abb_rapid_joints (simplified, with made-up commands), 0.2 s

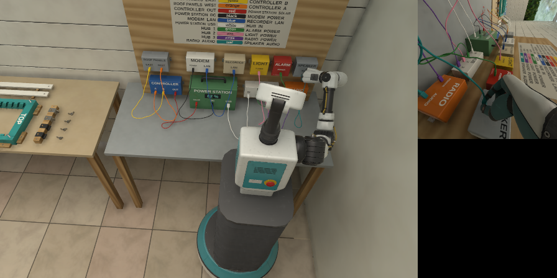R joints 43 26 94 64 -82 -95, 645 -276 1101, 81 2 -59, -2 100 0, 1, tips 15 35 124, 16 57 126, 6 45 64, -10 43 57, -22 42 51. Torso joints 373. Base. Camera -648 164 2168, 60 5 -80, 9 -100 1
MoveAbsJ [42.6,26.1,93.9,64.1,-82.0,-94.7], v10, fine, tool0;
g_MoveTo 1.3;
Set_thumb [14.8,34.7,124.3];
Set_index [15.8,57.1,125.9];
Set_middle [6.4,45.0,63.6];
Set_ring [-10.0,42.8,56.7];
Set_little [-21.7,42.0,51.4];
Set_torso [372.8];
Set_base [0.0,0.0,0.0];

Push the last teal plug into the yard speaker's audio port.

MoveAbsJ [43.4,26.0,92.6,64.5,-82.3,-95.7], v30, fine, tool0;
g_MoveTo 0.0;
Set_thumb [16.0,43.5,122.0];
Set_index [16.9,48.4,123.0];
Set_middle [6.4,45.0,63.7];
Set_ring [-10.0,42.9,56.7];
Set_little [-22.0,41.9,51.6];
Set_base [0.2,0.0,0.0];
